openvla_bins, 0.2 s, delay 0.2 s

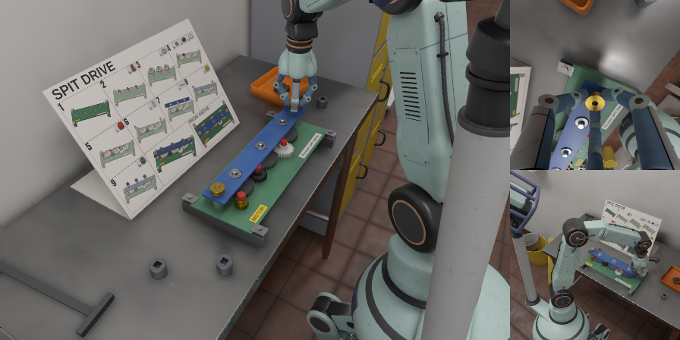R 100 -169 1003, -1 75 66, 81 39 -43, 24, tips 0 -20 146, 17 9 146, -18 10 146. Base. Camera 1499, 1 -75 -67

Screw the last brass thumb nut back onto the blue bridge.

128 128 128 128 128 128 58 128 127 128 128 128 128 127 129 128 128 128 128
